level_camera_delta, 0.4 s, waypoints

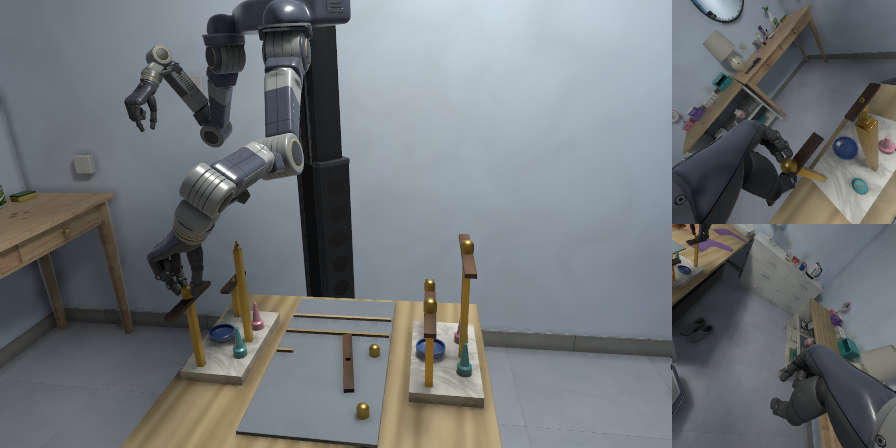R -619 205 1562, 0 100 1, -46 1 -89, 15, tips 15 26 124, 15 68 125, 6 43 74, -10 41 66, -21 39 59. L -302 409 810, 0 100 0, 85 0 -53, 20, tips 15 -28 124, 24 -63 125, 6 -64 125, -10 -42 56, -22 -41 51. Base. Camera 605, -2 34 94, 100 5 0

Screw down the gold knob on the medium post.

R500500500500500500501t500500500i500500500m500500500r500500500l500500499 L501501501499408499507t500502500i500496500m500496500r500503505l500502504
